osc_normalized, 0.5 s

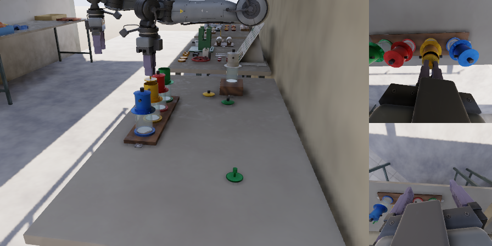R 463 6 241, 0 0 -100, 0 -100 0, 94. L 259 248 200, 0 0 -100, 45 89 0, 11. Base. Camera 247 1301 469, -9 -91 -41, -99 10 0

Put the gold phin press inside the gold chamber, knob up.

[0.000, 0.000, 0.000, 0.000, 0.000, 0.000, -1.00, -0.004, -0.002, -0.136, 0.000, 0.000, 0.000, 0.85, 0.000, 0.000, 0.000]
